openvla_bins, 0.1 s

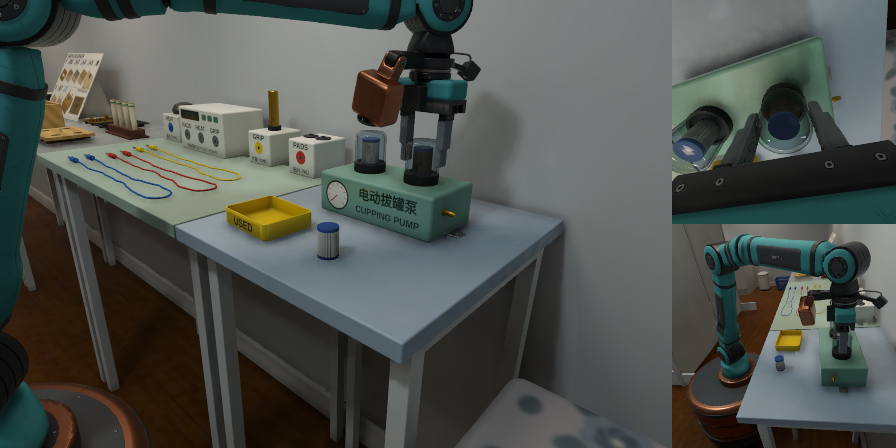R 143 -112 722, -1 93 36, 68 27 -68, 57. Camera 275, 1 -93 -36

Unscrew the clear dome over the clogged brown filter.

128 128 128 129 110 121 107
